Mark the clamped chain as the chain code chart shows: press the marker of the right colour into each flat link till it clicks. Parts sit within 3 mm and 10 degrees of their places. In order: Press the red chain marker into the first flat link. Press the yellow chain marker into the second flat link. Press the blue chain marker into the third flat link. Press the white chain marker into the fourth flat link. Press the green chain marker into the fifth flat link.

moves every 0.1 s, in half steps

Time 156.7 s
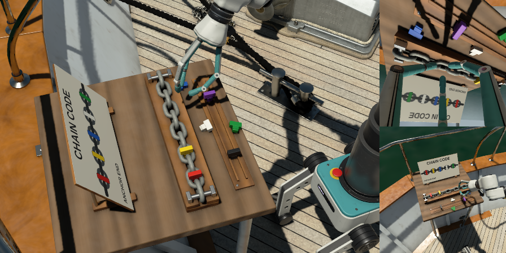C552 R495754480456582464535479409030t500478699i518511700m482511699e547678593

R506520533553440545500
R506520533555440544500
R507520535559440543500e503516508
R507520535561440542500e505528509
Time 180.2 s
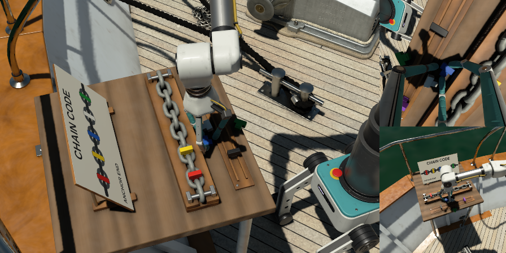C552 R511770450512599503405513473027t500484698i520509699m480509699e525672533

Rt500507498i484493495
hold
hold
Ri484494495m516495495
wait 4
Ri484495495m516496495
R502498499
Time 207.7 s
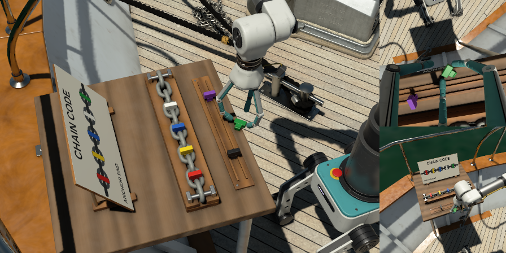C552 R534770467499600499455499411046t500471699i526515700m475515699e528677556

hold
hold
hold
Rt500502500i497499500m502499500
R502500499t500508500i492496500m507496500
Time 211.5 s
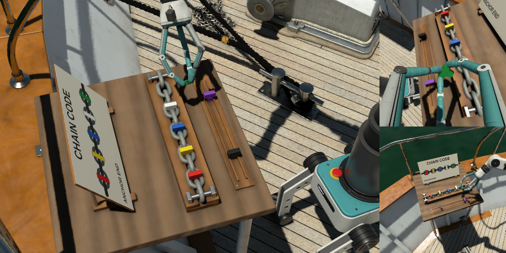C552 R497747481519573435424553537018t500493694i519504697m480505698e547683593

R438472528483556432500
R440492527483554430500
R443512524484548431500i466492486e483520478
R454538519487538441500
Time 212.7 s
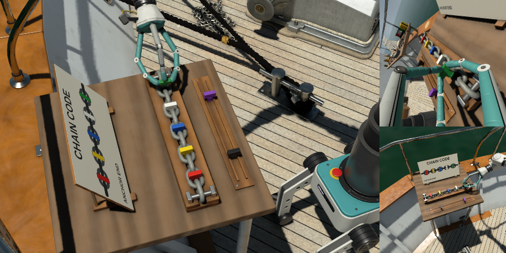C552 R482754486523550417486587548018t500493694i518504697m480505698e543690588

Rt500506498
R502498499500500500500
R500504497502500493500
R498512494503502488500m535493486
R498518497503502488500e486522478
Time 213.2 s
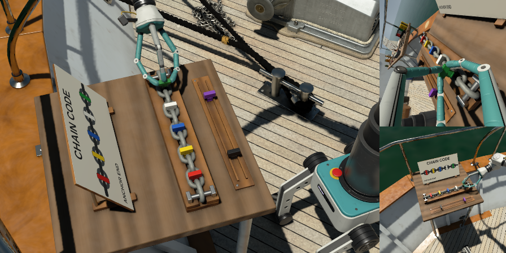C552 R482754486525550417488587549018t500493694i518504697m480505698e542691587

R498522501e490526485
R501520504e491524489
R501516507e498518494
R501512507
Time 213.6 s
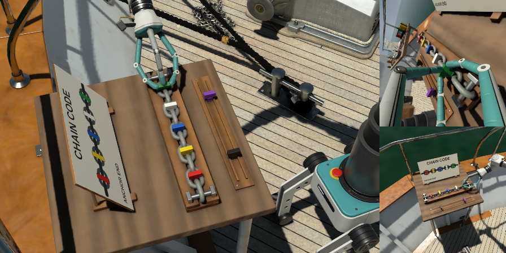C552 R481758487526550417492587549018t500493694i519504697m480505698e541694586

R499506511t500505498
R498504514m536492486
R497506515
R498512514i464493486
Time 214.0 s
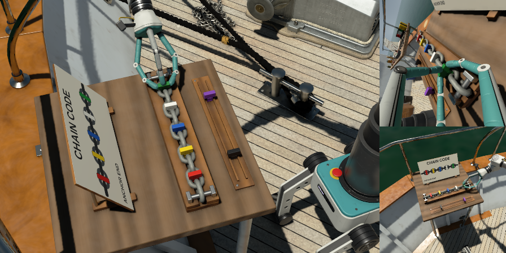C552 R481759488526549417492587549018t500493693i518504697m480505698e542695586

R498520514t500505499m536493486
R498528514i464493485
R498532514
R498538514e495526491
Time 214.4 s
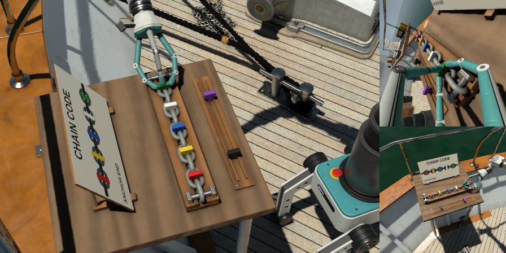C552 R481761489526549416492587548020t500490694i518502697m480502697e541696585

R498542514i465495486m537497486e495530491
R498540514t500513495i470493488m532494488e497526492
Re498518494
hold
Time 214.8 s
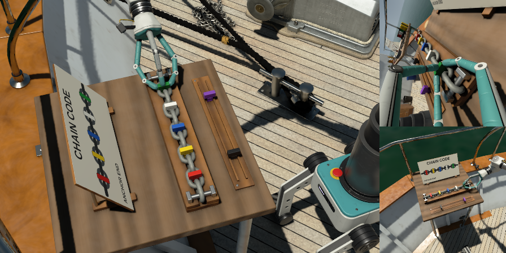C552 R480762490526548416491588547025t500483695i518495697m479495697e541699584

R500530510507500499500
hold
hold
R502516503t500514497i477498492m525498492
R503502498t500505499i492499498m508500498
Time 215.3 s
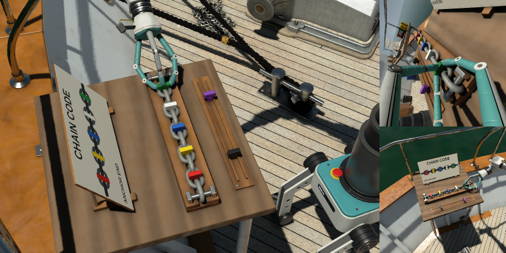C552 R480763490526548416491588547025t500483695i518495697m479495697e541699584

R505492493t500499500i501500500m499500500
R506482488t500499500i501501500m499501500
R506476488t500498500i501502500m499501500
R506470488t500498500i501502500m499501500
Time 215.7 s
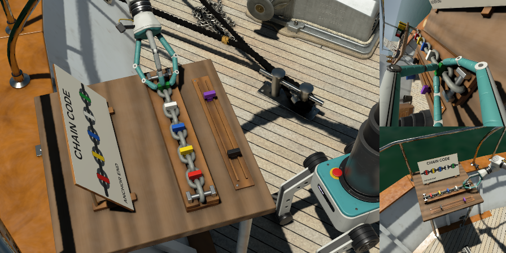C552 R480762490526550417492587549029t500481695i520496697m476497697e542698585

R507468492t500497500i502502500m498501500
R505470496t500499500i502501500
R503464500t500499502i503506501m497506501
R501454507t500497503i504511502m499511502
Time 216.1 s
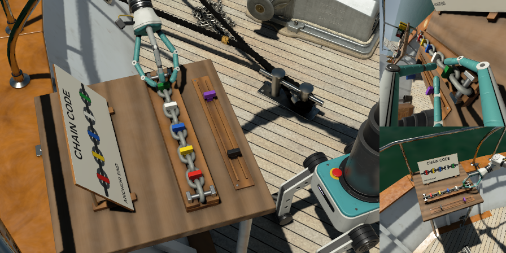C552 R481757489526550417492586550033t500479695i522499697m474499697e542696586

R498438514t500495503i503512502m501512502
R496428524t500495502i501509501m501509501
R495418532i500506500m501505500
R491416537t500498501i500503500m500503500
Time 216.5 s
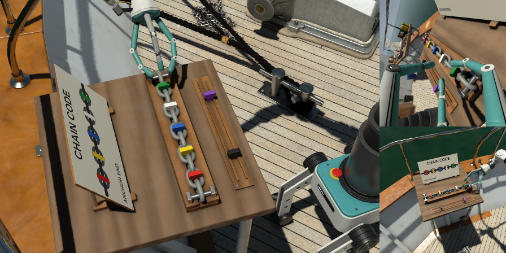C552 R480747492526550417492586550042t500473699i524512699m475512699e544692589

R491422540
R490430539m500501500e500476503
R493448531i500501500
R496462521
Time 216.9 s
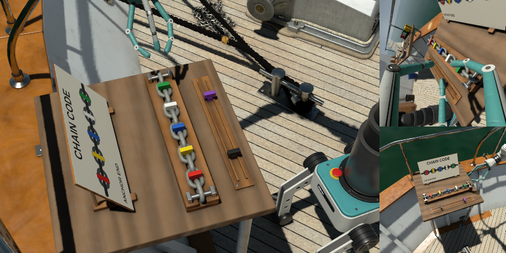C552 R478736498526550417492586550043t500472699i524513699m475514699e545689591

Ri500501501
R501488504
hold
hold
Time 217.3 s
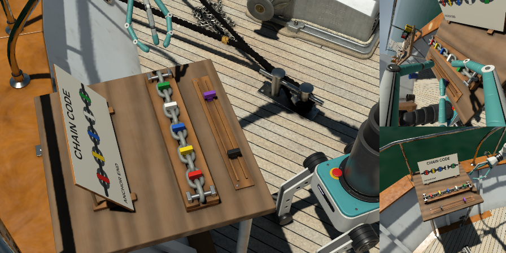C552 R477734500526550417492586550044t500472699i524514700m475514699e545688591

hold
hold
hold
hold
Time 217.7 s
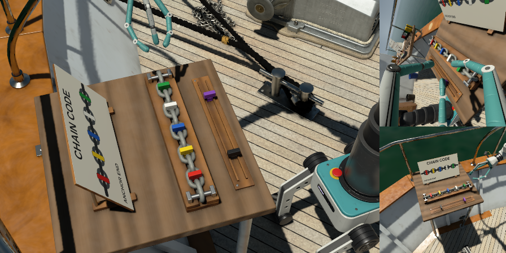C552 R477734500526550417492586550044t500472699i524514700m475514699e545688591

hold
hold
hold
hold
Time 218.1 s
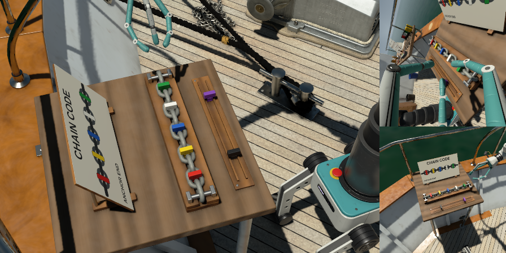C552 R477734500526550417492586550044t500472699i524514700m475514699e545688591

done
